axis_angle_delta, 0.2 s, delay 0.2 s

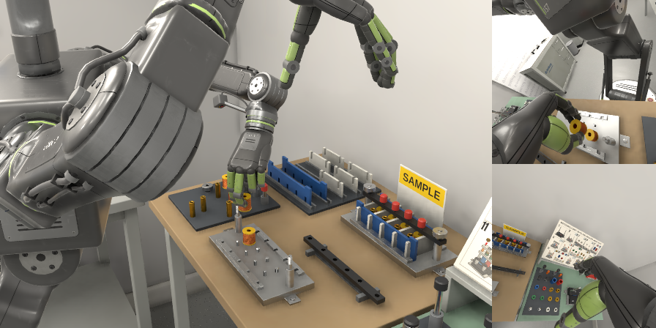R 425 -220 1334, 0 0 -100, 100 0 0, 96, tips 15 -12 123, 21 106 124, 4 106 125, -13 107 122, -28 104 102. L 341 148 975, 0 1 -100, 49 87 0, 20, tips 15 -27 124, 24 -61 126, 6 -63 125, -10 -42 58, -22 -41 52. Base. Camera 251 -884 1542, 8 90 -43, 99 -11 -3

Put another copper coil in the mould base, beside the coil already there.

right position: 0.0 -0.1 0.0; rotation: 0.12 -0.99 0.08 0.1; thumb: 0.0 0.0 0.0
left position: 2.1 -4.0 -4.1; rotation: -0.65 -0.73 0.24 0.4; gripper: 0.5; thumb: 0.1 -0.7 -0.2; index: -0.1 0.5 -0.1; middle: 0.0 0.3 -0.1; ring: 0.0 0.0 0.0; little: 0.0 0.0 0.0
base: 0.0 0.0 0.0
